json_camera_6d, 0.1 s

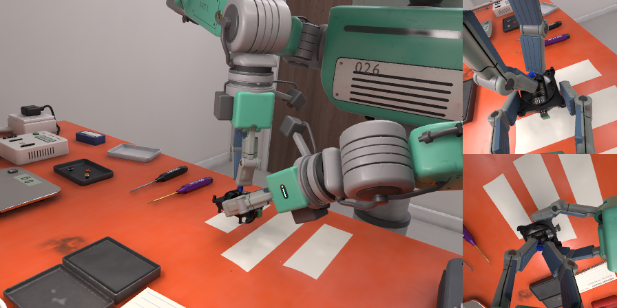R 16 34 557, -7 95 32, 23 33 -92, 11. L 23 74 563, -63 30 72, 71 -16 69, 58. Base. Camera 310, 7 -94 -32
{"right": {"position": [0.016, 0.034, 0.557], "rotation": [0.970, -0.008, 0.244, 0.233, 0.326, -0.916], "gripper": 0.011}, "left": {"position": [0.023, 0.074, 0.563], "rotation": [-0.319, -0.941, 0.112, 0.706, -0.157, 0.690], "gripper": 0.058}, "base": [0.000, 0.000, 0.000]}

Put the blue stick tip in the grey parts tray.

{"right": {"position": [0.016, 0.034, 0.558], "rotation": [0.711, -0.176, 0.681, 0.699, 0.276, -0.659], "gripper": 0.007}, "left": {"position": [0.023, 0.073, 0.563], "rotation": [-0.317, -0.942, 0.111, 0.706, -0.156, 0.690], "gripper": 0.049}, "base": [0.000, 0.000, 0.000]}
